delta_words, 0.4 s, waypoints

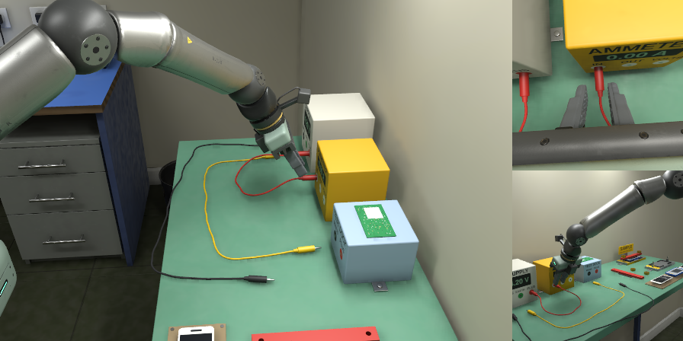R 85 555 893, 50 87 4, 7 0 -100, 24. Base. Camera 624, -1 53 85, 100 1 0

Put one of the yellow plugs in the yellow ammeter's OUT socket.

R left 45 up 18 away 51 ccw 5 tipright 1 B500500500
